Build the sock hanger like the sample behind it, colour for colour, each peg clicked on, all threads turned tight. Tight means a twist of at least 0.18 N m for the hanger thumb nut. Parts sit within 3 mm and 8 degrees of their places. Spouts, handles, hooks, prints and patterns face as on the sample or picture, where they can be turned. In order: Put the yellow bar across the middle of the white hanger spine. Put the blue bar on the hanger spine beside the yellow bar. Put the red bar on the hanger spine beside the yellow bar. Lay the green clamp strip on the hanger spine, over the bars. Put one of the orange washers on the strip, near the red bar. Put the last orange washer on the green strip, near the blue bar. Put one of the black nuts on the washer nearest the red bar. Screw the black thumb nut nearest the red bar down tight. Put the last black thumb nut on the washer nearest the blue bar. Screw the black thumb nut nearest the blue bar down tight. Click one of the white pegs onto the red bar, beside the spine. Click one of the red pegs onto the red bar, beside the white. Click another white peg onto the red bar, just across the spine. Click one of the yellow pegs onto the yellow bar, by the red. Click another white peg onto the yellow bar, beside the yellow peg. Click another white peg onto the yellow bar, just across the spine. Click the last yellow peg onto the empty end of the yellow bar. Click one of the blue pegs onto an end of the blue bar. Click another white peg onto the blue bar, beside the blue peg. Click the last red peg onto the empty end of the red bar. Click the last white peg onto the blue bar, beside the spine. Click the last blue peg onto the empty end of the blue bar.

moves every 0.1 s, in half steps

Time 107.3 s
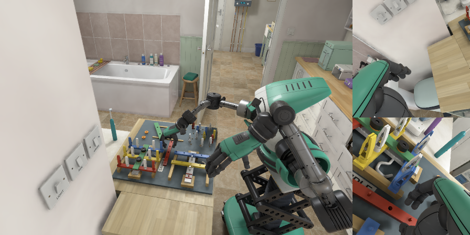C532 R491699482500600501401499516031t515523624i524569626m507570625r490540566l479539560e560662552 L538618362500600500600500510096t515512623i521394624m504394625r487393622l472396602e610634337

R500528502i500494500
R500516500t500504500i500496500m500495500
Rt500504500i500496500m500495500
Ri500495500m500495500
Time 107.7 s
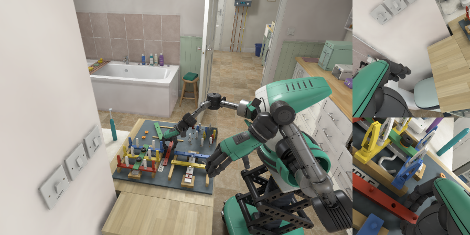C532 R491702483499600500401499516021t515527624i524562625m507563625r490540566l479539560e560663553 L538618362500600500600500510096t515512623i521394624m504394625r487393622l472396602e610634336

Rt500504500i500495500m500495500
Rt500501500i499500500m500495500
Ri499499500m500499500
Rt501512497i499494498m499496498r500500499l500500499
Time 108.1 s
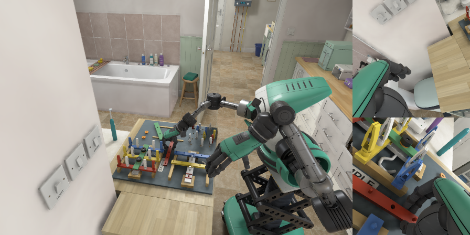C532 R491702483499600500401499516018t515527625i524561626m507560626r490540566l479539560e560663552 L538618362500600500600500510096t515512623i521394624m504394625r487393622l472396602e610634336

Rt502523493i498488496m499491495r500500497l500500497
R500500500t503530488i498485494m499487493l501500497
R500480500t503529489m499488494r500500497
R500454500t503529489r500500497l501501497
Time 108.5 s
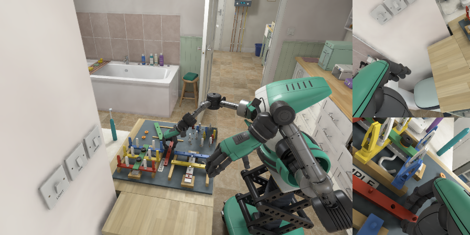C532 R491701483499600500401499516014t515530624i525559625m506559625r490540563l479539557e560662552 L538618362500600500600500510096t515512623i521394624m504394625r487393622l472396602e610634336

R503424495500496502500m499487494
R505406486500488502500r500500497l500500498
R512420464500470500500r500500497l500500498e493466487
R518446440500452498500
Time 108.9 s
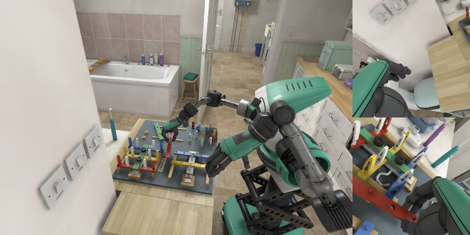C532 R492685479499600501400499505014t515530624i525558625m506559625r490540559l479539554e559656551 L538618362500600500600500510096t515512623i521394624m504394625r487393622l472396602e610634336

R521472429500442500500
R523488428500440500500r499501498l500501499
R525498428500440500500
R523498426500442500500
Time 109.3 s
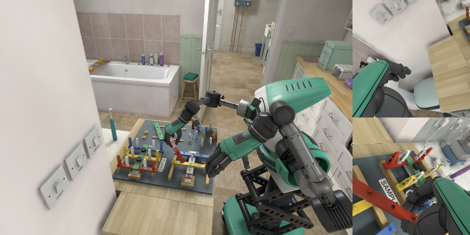C532 R497681464499600501407499462014t515530624i525558625m506559625r490541557l479541552e557656547 L538618362500600500600500510096t515512623i521394624m504394625r487393622l472396602e610634336

R523500426500442500500i496485494r500501499l500501499
R523500428500440498500e486504468
R523500428500440498500
R523500428500440500500r500501499
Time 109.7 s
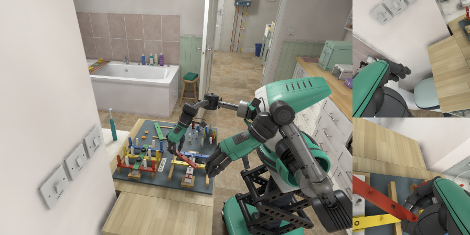C532 R502681448500600501433500426014t515530624i523559625m506559625r490542557l478541551e553657539 L538618362500600500600500510096t515512623i521394624m504394625r487393622l472396602e610634336

R523504428498442500500
R521508429498442500500
R519526435500448500500
R517542446500456500500
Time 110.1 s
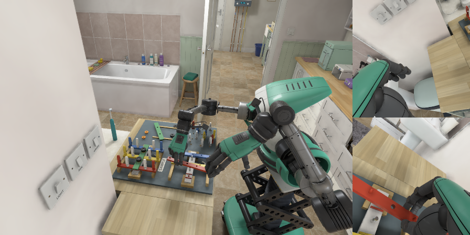C532 R507684433500600501469501405014t515530624i523559625m506559625r490542556l478542551e549661527 L538618362500600500600500510096t515512623i521394624m504394625r487393622l472396602e610634336

R510546467500472500500
R505540486500488500500
R501524498
R502508501498500500500
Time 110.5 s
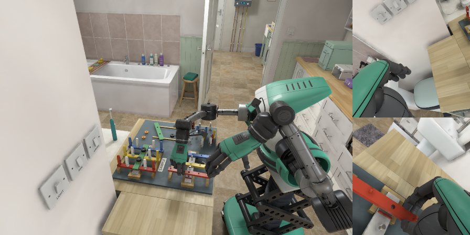C532 R508692428500600501482501402014t515530624i523559625m506559625r490542556l478542551e549665523 L538618362500600500600500510096t515512623i521394624m504394625r487393622l472396602e610634336

hold
hold
R500500500
R500502498499500496500e498494499
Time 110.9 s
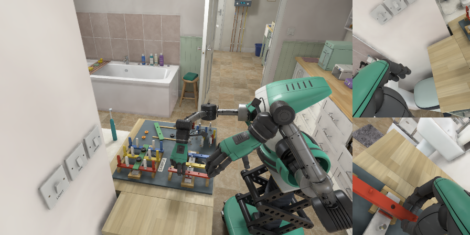C532 R508692428500600500481500402014t515530624i523559625m506559625r490542556l478542551e549666524 L538618362500600500600500510096t515512623i521394624m504394625r487393622l472396602e610634336

R499504496498498492500
R498504499
R500504500
R500508500
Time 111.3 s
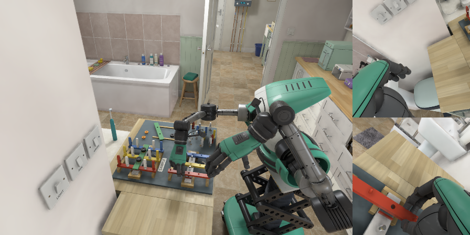C532 R508693428503600499482500402014t515530624i523559625m506559625r490542556l478542551e549666523 L538618362500600500600500510096t515512623i521394624m504394625r487393622l472396602e610634336

R502510500
R500510500
R500508502
R500508502
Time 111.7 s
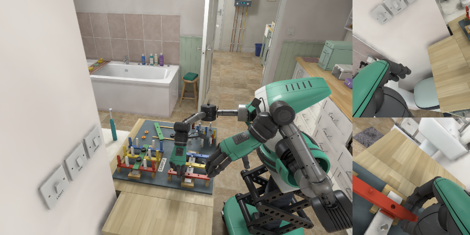C532 R508695428503600499482500402014t515530624i523559625m506559625r490542556l478542551e549667523 L538618362500600500600500510096t515512623i521394624m504394625r487393622l472396602e610634336

R502508500
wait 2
Rt502522493i498489496m500491496r500501500
Rt501508498i499496499m500497499r500501500
Rt500499500i500501500m500501500r500499500
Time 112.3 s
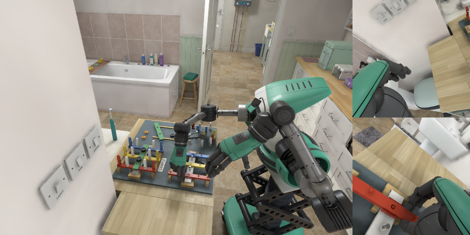C532 R508696428503600499482500402015t515529624i523559625m506559625r490543556l478542551e549667523 L538618362500600500600500510096t515512623i521394624m504394625r487393622l472396602e610634336

Rt500499500i500501500r500499500
Rt500499500i500502500m500502500
Rt500498500i500502500m500502500
Rt500495500i500507500m500507500r500500501l500499501
R500500500t500494500i500508500m500508500r500498503l500499504
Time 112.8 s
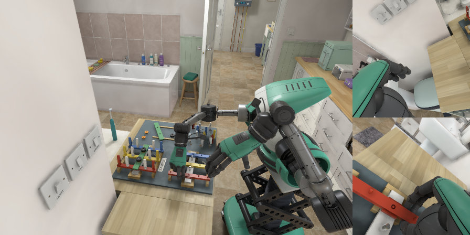C532 R508697428503600499482500402023t514525624i523563626m506563625r490542556l478541551e549667523 L538618362500600500600500510096t515512623i521394624m504394625r487393622l472396602e610634336

Rt501497500r500499506l500499503
Rt501500500l501499506
R500496502i501502500m500503500r500500503
R499476504t500497500i501505500m500505500r500500502l501499504
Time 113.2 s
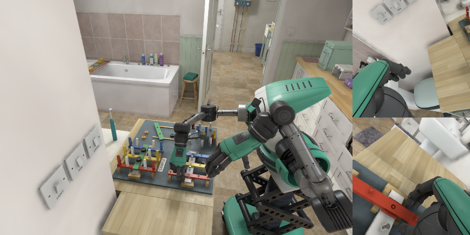C532 R508697428503600499482500402032t515523624i523569626m506569625r490541562l479540556e549667523 L538618362500600500600500510096t515512623i521394624m504394625r487393622l472396602e610634336

R498454509500502500500r500500502l500500502
R492432525500508500500r500500502l500500501
R485420545500514500500r500500502
R476428568500520500500r500500502
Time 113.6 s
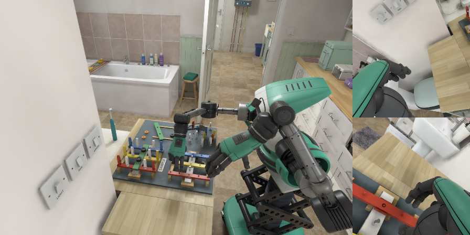C532 R506684433503600499477500403039t515520624i524574626m506574625r490540565l479539559e549662526 L538618362500600500600500510096t515512623i521394624m504394625r487393622l472396602e610634336

R470444586502526500500e513470552
R465462600502530500500e520478563
R464476604500530500500e523488566
R464488604500530502500
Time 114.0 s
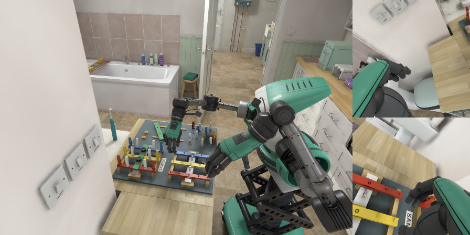C532 R499675453502600499457500410040t515519624i524574626m506574625r490541566l479539559e553657539 L538618362500600500600500510096t515512623i521394624m504394625r487393622l472396602e610634336

R463496606502532501500
R463496606502532500500
R463498606502532500500
R462500604502530501500e530496544
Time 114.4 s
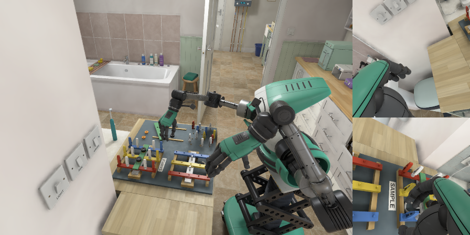C532 R491674476502600499437500422040t515519624i524574626m506574625r490541566l479539559e559658550 L538618362500600500600500510096t515512623i521394624m504394625r487393622l472396602e610634337

R462500604500530502500e529494542
R463498606500532502500
R463502606502532500500
R464502604502532500500
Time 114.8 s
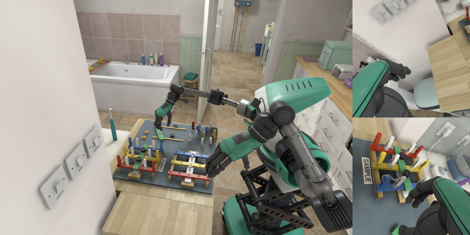C532 R482674498501600499421500439040t515519624i524574626m506574625r490541566l479539559e564658558 L538618362500600500600500510096t515512623i521394624m504394625r487393622l472396602e610634337

R464506602500530502500
R465514598500530502500
R468524593502528501500e517502516
R470536586502526501500e517502516
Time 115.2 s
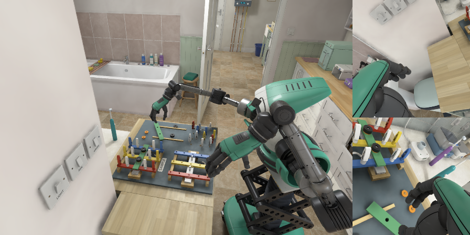C532 R475676517500600499410500456040t515519624i524574626m506574625r490541566l479539559e568658562 L538618362500600500600500510096t515512623i521394624m504394625r487393622l472396602e610634336

R475548574500522500500
R481562556500516500500
R485566539502512501500
R491560521
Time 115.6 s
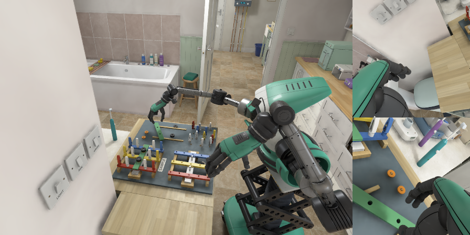C532 R470690532500600500405500470040t515519624i524574626m506574625r490541566l479539559e571662565 L538618362500600500600500510096t515512623i521394624m504394625r487393622l472396602e610634336

R498544509500504500500
R500522502
hold
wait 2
R500500500
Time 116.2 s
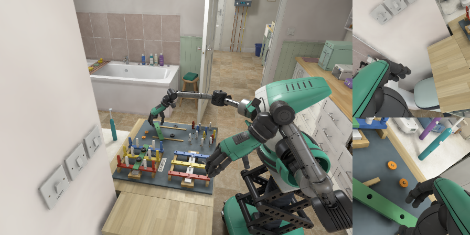C532 R470696533500600500404500472040t515519624i524574626m506574625r490541566l479539559e572664566 L538618362500600500600500510096t515512623i521394624m504394625r487393622l472396602e610634336

R502506500
R502518500500498502500
R502524500t500505500i500494500m500495500
R502524501
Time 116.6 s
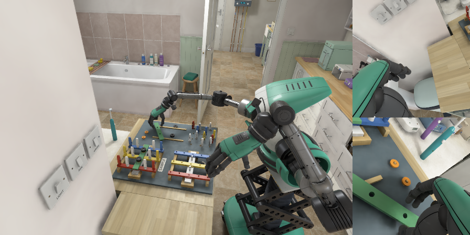C532 R470699533499600500404499471038t515520624i524573626m506573625r490541566l479539559e572665566 L538618362500600500600500510096t515512623i521394624m504394625r487393622l472396602e610634336

R500516502t500505500i500494500m500495500
R500508500t500504500i500494500m500495500
Rt500504500i500494500m500495500
Rt500504500i500493500m500495500
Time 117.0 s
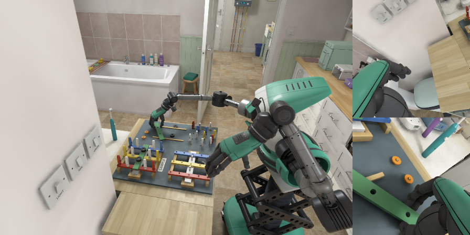C532 R470701533499600500404499471026t515525625i524566626m506566625r490541566l479539559e573666566 L538618362500600500600500510096t515512623i521394624m504394625r487393622l472396602e610634336

Rt500499500i499499499m500495500
Rt501511497i498493498m500496498r500500499
Rt502522493i498489496m500492496r500500497l500500497
Rt503531489i498485495m500489494
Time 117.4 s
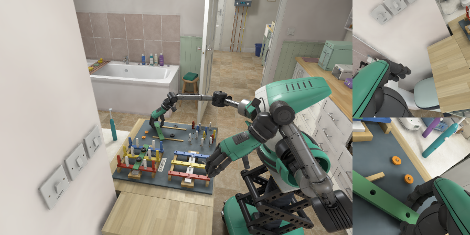C532 R470701533499600500404499471023t515526624i524564626m506564625r490541564l479539558e573666566 L538618362500600500600500510096t515512623i521394624m504394625r487393622l472396602e610634336

Rr500500497l501500497
R502488500i498484495m499488495r500500497l501501498
R501468498t503528490l501501498
R510448483500504500500r500500497l500500498
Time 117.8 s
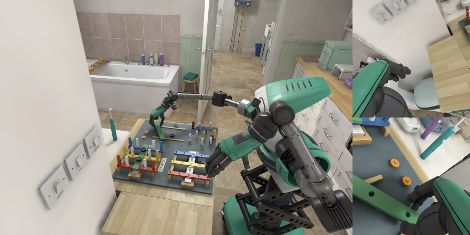C532 R470699533499600500404499471022t515527624i524564626m506564625r490541561l479540555e572665566 L538618362500600500600500510096t515512623i521394624m504394625r487393622l472396602e610634336

R525434461500508500500l500500498e503474503
R541438440500510500500r500500497l500500498
R552458421500514500500
R559480409500516500500r499501498l500501498
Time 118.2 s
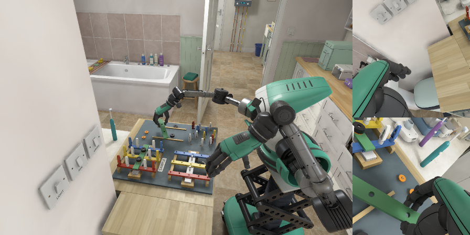C532 R479687519499600500402499480022t514527624i525564626m506564625r491540558l479540552e573661567 L538618362500600500600500510096t515512623i521394624m504394625r487393622l472396602e610634336

R561490406500516500500
R561496406500516498500
R560496404500516498500t504528490r500501499l500501499e479492483
R560496404500516498500e473490476
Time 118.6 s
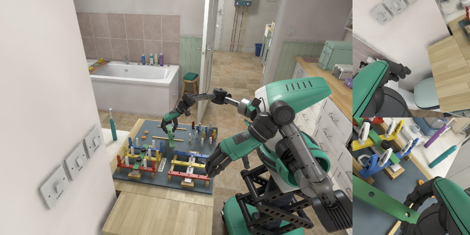C532 R491686501499600501400499491022t514527624i525564626m506564625r490541557l478541551e571660565 L538618362500600500600500510096t515512623i521394624m504394625r487393622l472396602e610634336

R560498404500516498500e467492467
R560498404500516498500e463490460
R563498406500516498500
R561496406500516500500
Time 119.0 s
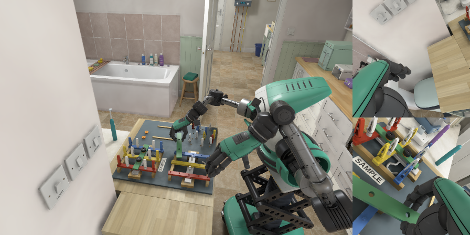C532 R504685481499600501400499503022t515527624i525564626m506564625r490542556l478542551e563658557 L538618362500600500600500510096t515512623i521394624m504394625r487393622l472396602e610634336

R560498404500516498500
R559498407500516498500
R558500411500516498500e462474423
R548506428500512500500e476458438
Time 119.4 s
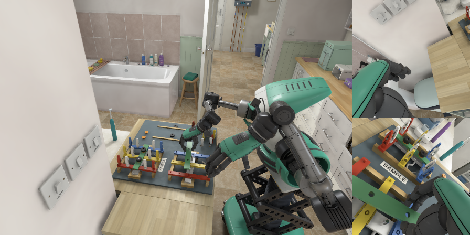C532 R518686459500600501401499516022t515527624i525564626m506564625r490542556l478542551e554655541 L538618362500600500600500510096t515512623i521394624m504394625r487393622l472396602e610634336

R531514453500508500500e489464464
R516514475e497474478
hold
hold
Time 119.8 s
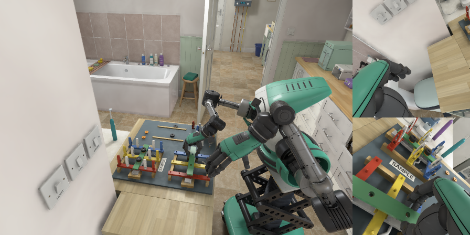C532 R521688454500600501402499518022t515527624i525564626m506564625r490542556l478542551e552650535 L538618362500600500600500510096t515512623i521394624m504394625r487393622l472396602e610634336

hold
hold
R500500500496502501500
R499502502490506502500t505529490r500501499
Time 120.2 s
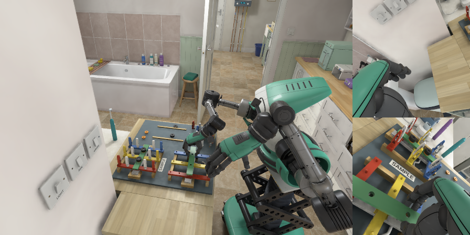C532 R521688454500600500402500519022t515527624i525564626m506564625r490542556l478542551e552650535 L538618362500600500600500510096t515512623i521394624m504394625r487393622l472396602e610634336

R499504504490508502500
R501506504494504501500
R500506500
R500508500
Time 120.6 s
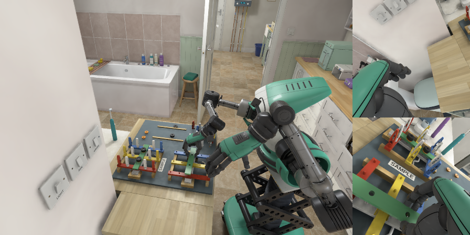C532 R521689455498600495402499522022t516527624i525564626m506564625r490543556l478542551e553651537 L538618362500600500600500510096t515512623i521394624m504394625r487393622l472396602e610634336

R500510500
R500510502
R500512500
R500512500
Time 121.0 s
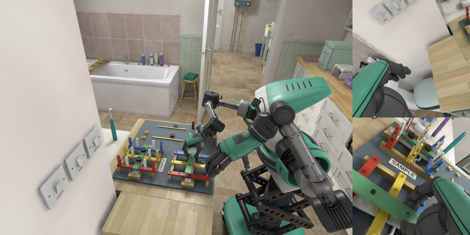C532 R521692455498600495402499522022t515527624i525564626m506565625r490543556l478542551e553653537 L538618362500600500600500510096t515512623i521394624m504394625r487393622l472396602e610634336

R502512500
R502510500
R500510500
R500510500
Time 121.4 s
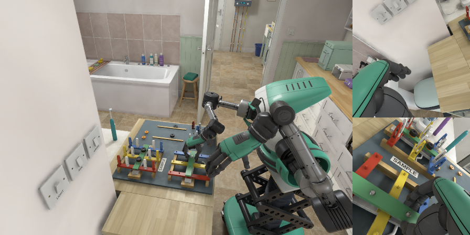C532 R521694455498600495402499522022t515527624i525564626m506565625r490543556l478542551e553654537 L538618362500600500600500510096t515512623i521394624m504394625r487393622l472396602e610634336

R500508500
hold
R500500500500500500500
hold
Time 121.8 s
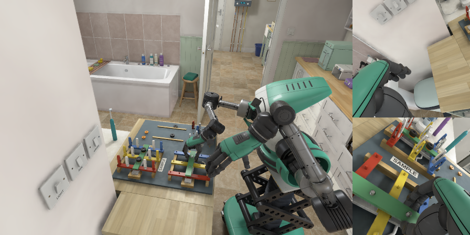C532 R521694455498600495402499522022t515527624i525564626m506565625r490543556l478542551e553654537 L538618362500600500600500510096t515512623i521394624m504394625r487393622l472396602e610634336

hold
hold
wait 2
R500490500502500500500
R500478500
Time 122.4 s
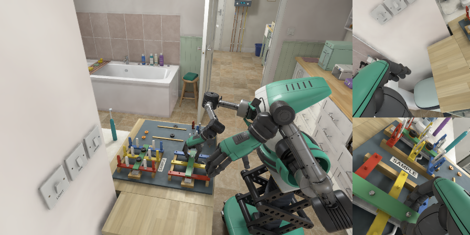C532 R521693455498600496402499522022t515527624i525564626m506564625r490543556l478542551e553654537 L538618362500600500600500510096t515512623i521394624m504394625r487393622l472396602e610634336

R500470500502500500500
R500472500
R500484500
R500494500
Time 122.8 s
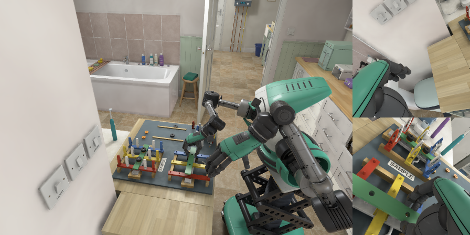C532 R521689455498600496402499522022t516527624i525564626m506564625r490543556l478542551e552652536 L538618362500600500600500510096t515512623i521394624m504394625r487393622l472396602e610634336

hold
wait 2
R502500500500498500500
R502502500498496500500
R500506502
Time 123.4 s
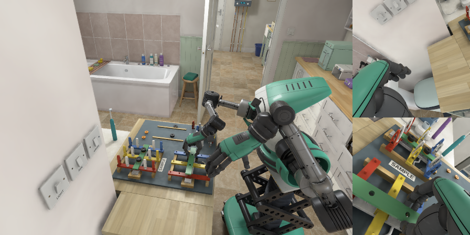C532 R521689455498600496402499520022t516527624i525564626m506564625r490543556l478542551e553652537 L538618362500600500600500510096t515512623i521394624m504394625r487393622l472396602e610634336

R500508502
R500510502
R500512500
R500512500
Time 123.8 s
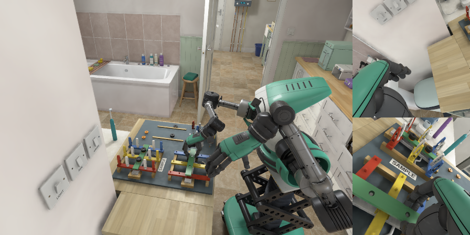C532 R521692455498600496402499520022t516527624i525564626m506564625r490543556l478542551e553653537 L538618362500600500600500510096t515512623i521394624m504394625r487393622l472396602e610634336

R502512500
R502510500
R500510500
R500510500
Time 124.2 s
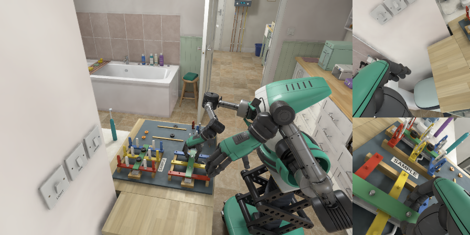C532 R521694455498600496402499520022t516527624i525564626m506564625r490543556l478542551e553654537 L538618362500600500600500510096t515512623i521394624m504394625r487393622l472396602e610634336

R500510502
R500506502
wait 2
Rt502515496i498491497m500494498
Rt501500500i500499500m500499500
Rt500499500i500501500m500501500
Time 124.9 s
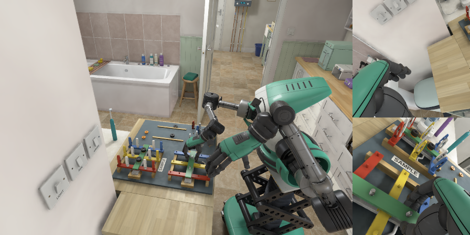C532 R521695455498600496402499520024t516526624i524564626m506565625r490543556l478542551e553655538 L538618362500600500600500510096t515512623i521394624m504394625r487393622l472396602e610634336

Rt500499500i500502500m500502500
Rt500499500i500502500m500503500
Rt500498500i500503500m500503500
Rt500493500i500509500m500508500r500500503l500499503
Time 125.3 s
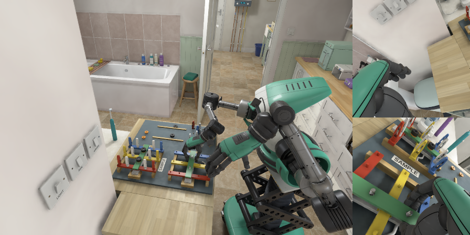C532 R521695455498600496402499520029t516524625i525567626m506568625r490543556l478542551e553655538 L538618362500600500600500510096t515512623i521394624m504394625r487393622l472396602e610634336

Rt500495500i499508499m500506500r500499503
Rt500497500i499505499r500498507l501498506
Rr500499504l500499503
R500488500l501498503
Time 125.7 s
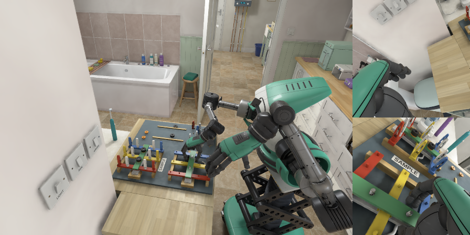C532 R521695455498600496402499520040t515519625i524574625m506574625r490541561l478540555e553655538 L538618362500600500600500510096t515512623i521394624m504394625r487393622l472396602e610634336

R498468500t500501500r500500502l501499503
R489444507t500502500r500499504l501499503e504470499
R478426518t500509499i500497500m500497500r500499503l500500502
R460422531t499502500i500498500m500498500r500500502l500500501
